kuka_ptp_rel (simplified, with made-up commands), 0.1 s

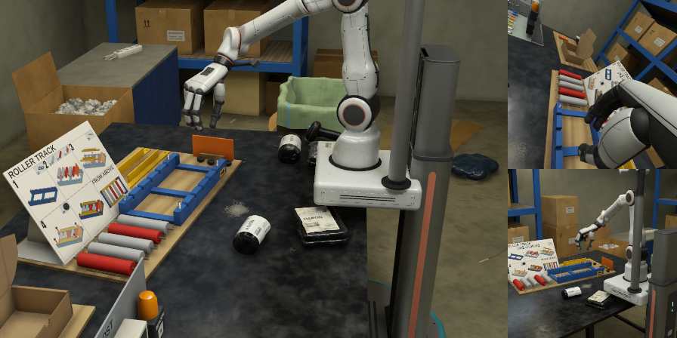R joints 16 2 119 37 64 -114, 546 38 269, 5 14 -99, 63 77 14, 40, tips 21 36 177, 34 97 178, 9 97 178, -14 57 94, -31 56 85. Torso joints 521. Base. Camera 150 1877 977, 12 -90 -42, -99 -13 0

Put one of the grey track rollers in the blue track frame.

PTP_REL {A1 -2.19, A2 2.94, A3 -1.30, A4 1.82, A5 -0.85, A6 -2.13}
GRIP(40.4)
